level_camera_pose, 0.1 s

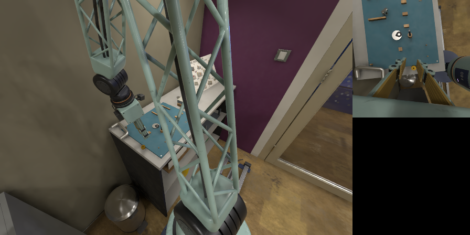R -179 521 510, 14 97 19, 62 6 -78, 41. Head -53 39. Camera 618, 0 63 77, 100 0 0
R455630377514597519562506422041 E500500

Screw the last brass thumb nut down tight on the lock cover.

R451636370513598518563505422041 E501499
